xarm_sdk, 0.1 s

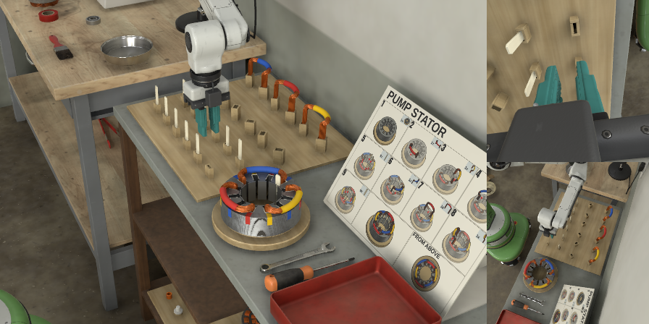R 593 -164 124, 1 -1 -100, -100 6 -1, 21. Base. Camera -131 -1470 1007, 44 71 -55, 84 -54 -1
arm.set_servo_cartesian([592.6, -163.6, 124.5, -179.6, -0.4, -93.7])
arm.set_gripper_position(188)
base.move(0.0, 0.0, 0.0)

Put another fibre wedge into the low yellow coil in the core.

arm.set_servo_cartesian([585.5, -126.1, 121.2, -180.0, -0.1, -96.2])
